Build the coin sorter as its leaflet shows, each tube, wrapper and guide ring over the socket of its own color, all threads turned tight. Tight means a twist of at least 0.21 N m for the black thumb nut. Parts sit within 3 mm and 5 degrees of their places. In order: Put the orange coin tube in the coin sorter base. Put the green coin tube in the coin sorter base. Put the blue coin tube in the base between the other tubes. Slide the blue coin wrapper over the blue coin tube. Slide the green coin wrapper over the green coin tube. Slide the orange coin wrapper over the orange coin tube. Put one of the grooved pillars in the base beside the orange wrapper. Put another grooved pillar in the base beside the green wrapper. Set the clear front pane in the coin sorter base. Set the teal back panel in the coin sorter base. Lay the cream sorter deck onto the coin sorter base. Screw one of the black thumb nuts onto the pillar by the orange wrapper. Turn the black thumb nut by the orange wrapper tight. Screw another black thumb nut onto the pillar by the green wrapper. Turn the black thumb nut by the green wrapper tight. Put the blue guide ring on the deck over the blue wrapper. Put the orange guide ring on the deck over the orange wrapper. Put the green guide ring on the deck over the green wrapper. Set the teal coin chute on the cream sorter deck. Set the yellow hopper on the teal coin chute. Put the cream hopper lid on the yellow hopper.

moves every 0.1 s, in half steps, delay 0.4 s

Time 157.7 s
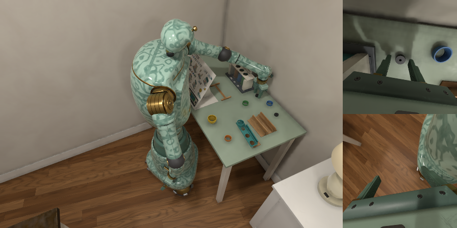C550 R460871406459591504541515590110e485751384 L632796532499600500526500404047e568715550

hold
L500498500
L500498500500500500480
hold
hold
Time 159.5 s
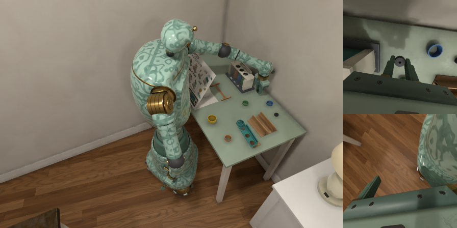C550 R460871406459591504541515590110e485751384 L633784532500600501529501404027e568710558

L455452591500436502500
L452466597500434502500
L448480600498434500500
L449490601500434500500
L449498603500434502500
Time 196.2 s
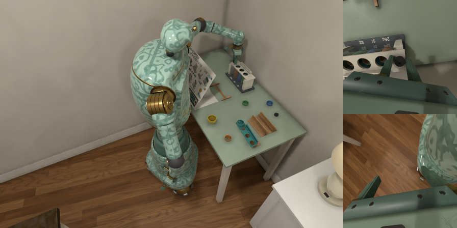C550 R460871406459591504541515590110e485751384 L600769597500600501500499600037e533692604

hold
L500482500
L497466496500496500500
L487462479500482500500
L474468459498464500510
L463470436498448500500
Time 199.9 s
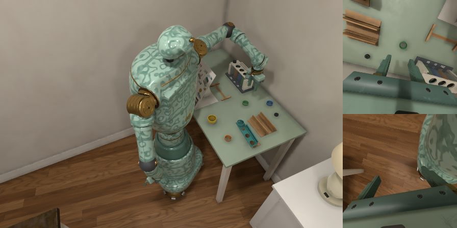C550 R435871411464591519573515567110e450751381 L610756511499600500456499590047e574686571

L557526467500444500500
L566530462500436500500
L567534461500432500500
L568536462502432499500
L568542465502430499500
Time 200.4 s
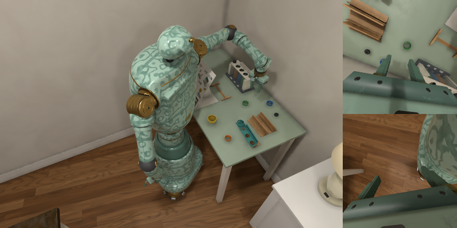C550 R435871411464591519573515567110e450751381 L616758507499600500439499579047e577689568

L566546466501430497500
L562550468501430497500
L559554470501430497500
L555562470501432497500
L548564475501434497500
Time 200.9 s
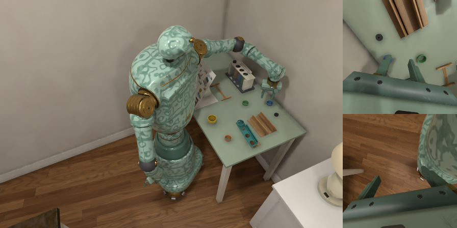C550 R435871411464591519573515567110e450751381 L635769497498600500403498526047e587700551

L537558481501442497500
L524546486501456497500
L512524493501476497500
L506506499501492497500
hold
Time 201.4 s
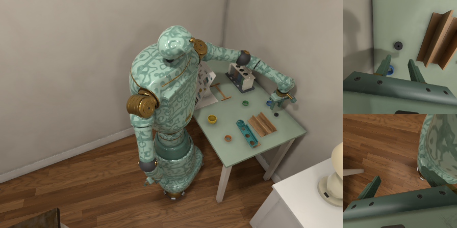C550 R435871411464591519573515567110e450751381 L650785489498600501407499463047e592709529

hold
L503512489
L504526479
L503532485
L500532496
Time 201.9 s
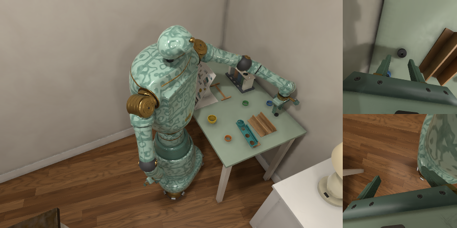C550 R435871411464591519573515567110e450751381 L652790488499600501414500449047e592712520

L498522501
hold
hold
L500498500500500500491
hold
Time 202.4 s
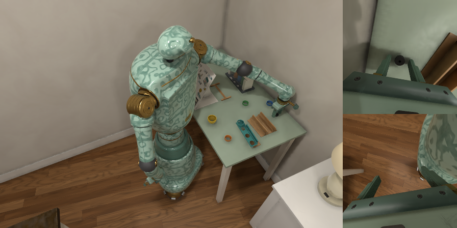C550 R435871411464591519573515567110e450751381 L653798485499600501414500449047e591714510

hold
hold
L500500500500500500480
hold
hold
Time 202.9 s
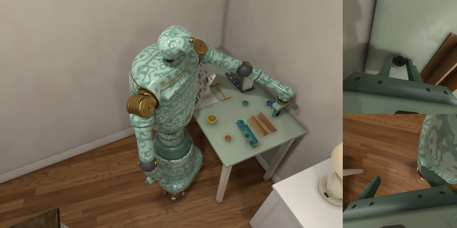C550 R435871411464591519573515567110e450751381 L653798485499600501414500449038e591715509

hold
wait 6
L499494503
L499488503500496500500
L492474510500480500500
L483462522500460500500e506482587
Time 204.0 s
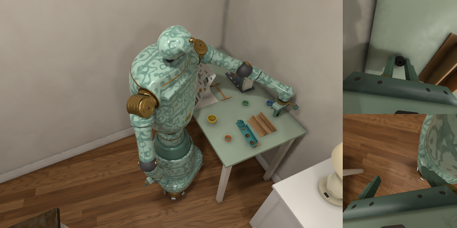C550 R435871411464591519573515567110e450751381 L653798485499600501414500449026e591715508

L470458540499440498500e504472606
L460456551498428501500
L457456557497424502500
L458456559498422501500
L460456558499424503500
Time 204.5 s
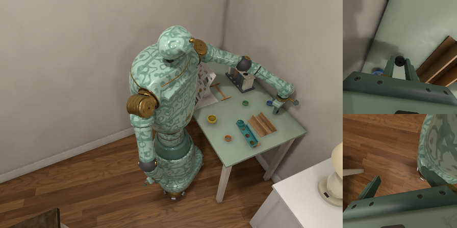C550 R435872411464591519573515567110e450751381 L650792488500600501427501432026e592713520

L461456560499424503500
L465454562499422503500
L466454564498422501500
L466458564500424500500
L467460566501424502500
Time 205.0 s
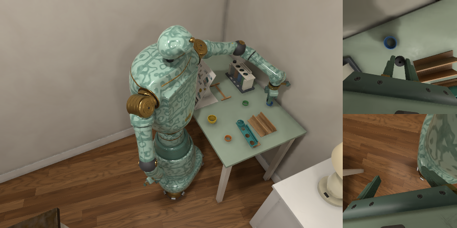C550 R435871411464591519573515567110e450751381 L640780504500600501490501401026e588703546

L468462568499422503500
L469466569498424501500
L468470572500424500500
L468474572500424500500
L469478574500424500500
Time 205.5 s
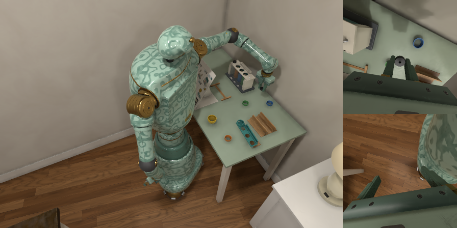C550 R435871411464591519573515567110e450751381 L630768521500600501559501419026e580692564

L471482573500426500500
L475488563500436500500
L479494552500450500500e469478518
L488498528500472500500e483492510
L497498506
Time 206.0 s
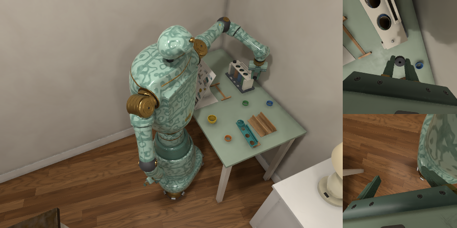C550 R435871411464591519573515567110e450751381 L622761541500600501598500479026e567680577

hold
L500500500
L500502500
L498512501
L499524503
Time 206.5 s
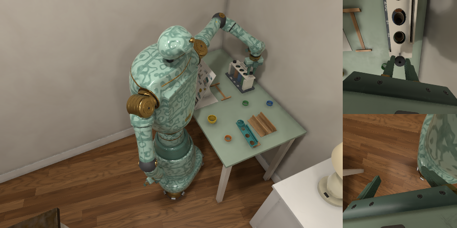C550 R435871411464591519573515567110e450751381 L618760550500600501600500510026e561674581

L499528503
L500526500500506500500
L500516500500534500500
L500506500500562500500
L498500501500576500500
L498500501500578500500
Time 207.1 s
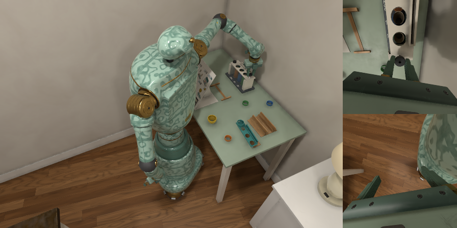C550 R435871411464591519573515567110e450751381 L618764550500600501600500510026e562676580

L500502500501578502500
L500504500501578502500
L500502500500578500500
L500502500500578500500
L498502501500578500500
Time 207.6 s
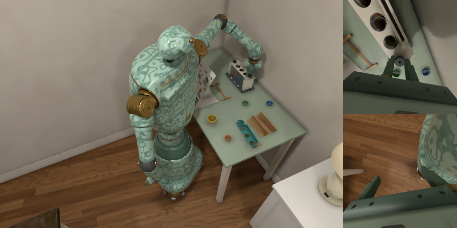C550 R435871411464591519573515567110e450751381 L618767550500600501590500456026e563676580

L500502500500578500500
L500502500500578500500e498508504
L500502500502578499500
L500502500502578499500
L500502500500578500500
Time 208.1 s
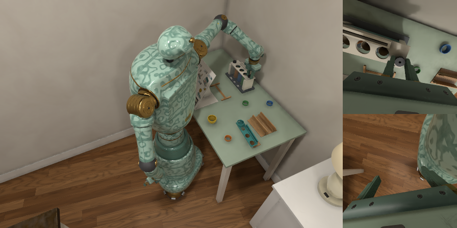C550 R435871411464591519573515567110e450751381 L618768550499600501536501407026e563677580

L500502500500578500500
L500502500500580500500
L500502500501590502500
L500502500503600501500
L500502500500606500500
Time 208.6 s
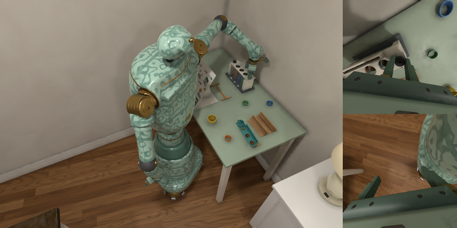C550 R435871411464591519573515567110e450751381 L618768550500600501463500407026e563678580

L500502500500606500500
L500502500502606499500
L500502500502606499500
L500502500500606500500e499508503
L500502500501606502500
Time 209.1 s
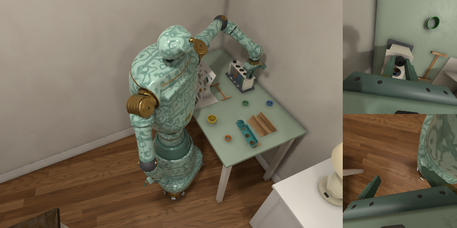C550 R434871411464591519573515567110e450751381 L618768551499600500404500470026e563678580

L500502500502606499500
L500502500502606499500
L500502500501608502500
L500502500501608502500
L500502500503606501500
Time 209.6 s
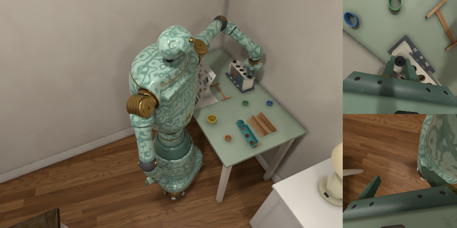C550 R434872411464591519573515567110e450751381 L618768550499600501424499565026e563679580

L500502500503598501500
L500502500502562499500
hold
hold
hold
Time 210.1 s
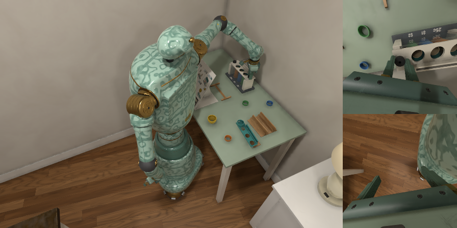C550 R434871411464591519573515567110e450751381 L618768550500600500515500599026e563679580

L500502500501500502510
hold
hold
hold
L498500501500474500500
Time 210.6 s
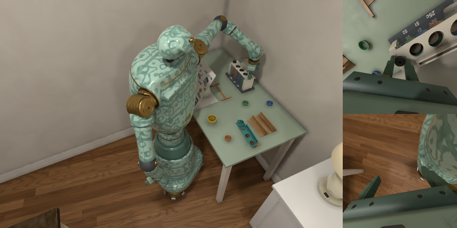C550 R434871411464591519573515567110e450751381 L618768550500600500542500591026e563678580

L498500501499428498500
L500498500499398498500e498504504
L500498500500390500500
L500498500500388500500
L500500500500388500500
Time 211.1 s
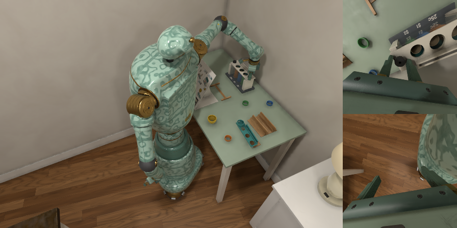C550 R435871411464591519573515567110e450751381 L618769550499600501527500596036e563679580

L498500501500386500500
L500498500500388500500
L500498500500388500500
L500498500499388498500
L498500501499386498500
